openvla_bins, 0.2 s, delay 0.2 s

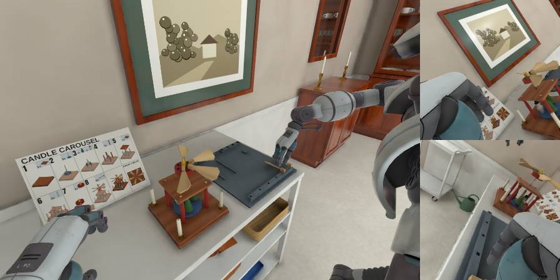R 360 109 1003, -4 91 42, -81 21 -54, 14, tips 21 34 153, 23 82 155, 9 54 92. L -227 214 390, -5 52 85, 10 85 -51, 62, tips 22 -17 153, 30 -99 154, 6 -99 154. Camera 664, -2 -88 -47

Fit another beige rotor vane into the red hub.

129 130 129 128 128 128 30 128 128 128 128 128 128 128 128 128 128 128 128 128 128 128 132 128 128 128 128 128 128 128 128 128
